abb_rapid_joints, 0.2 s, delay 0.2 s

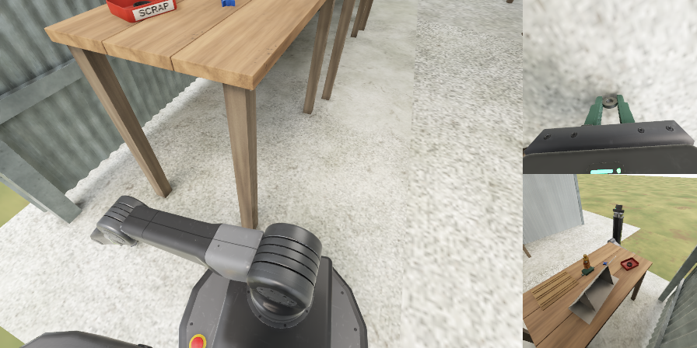R joints -81 110 19 -2 48 25, 234 663 29, 3 4 -100, -84 54 0, 25. Torso joints 39. Base. Head 11 51. Camera -96 18 1075, 62 12 -78, 20 -98 0
MoveAbsJ [-81.2,110.2,18.8,-1.8,48.0,25.1], vmax, fine, tool0;
g_MoveTo 25.2;
Set_torso [39.1];
Set_base [0.0,0.0,0.0];
Set_head [11.5,51.1];

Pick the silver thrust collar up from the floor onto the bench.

MoveAbsJ [-81.2,109.9,19.2,-1.7,48.0,25.1], vmax, fine, tool0;
g_MoveTo 0.4;
Set_torso [76.0];
